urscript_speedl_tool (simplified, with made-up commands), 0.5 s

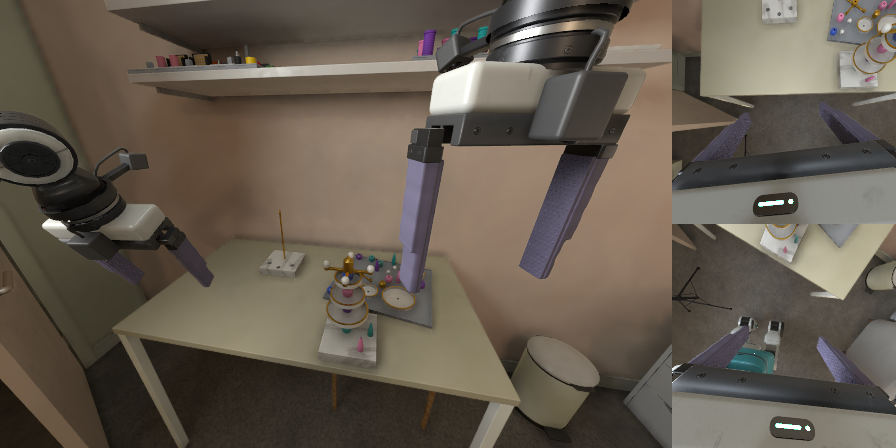R 140 130 188, 0 100 0, 99 0 15, 128. L -309 256 344, 2 91 41, 100 0 -6, 128. Base. Head -9 23. Camera 604, 0 40 92, 100 0 0

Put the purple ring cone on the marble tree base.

right: speedl(in_tool([0.000, 0.000, 0.000, 0.00, 0.00, 0.00]), a=5)
right: rq_move(0)
left: speedl(in_tool([0.000, 0.000, 0.000, 0.00, 0.00, 0.00]), a=5)
left: rq_move(0)
set_base([0.143, -0.003, -0.079])
set_head([0.00, 0.00])
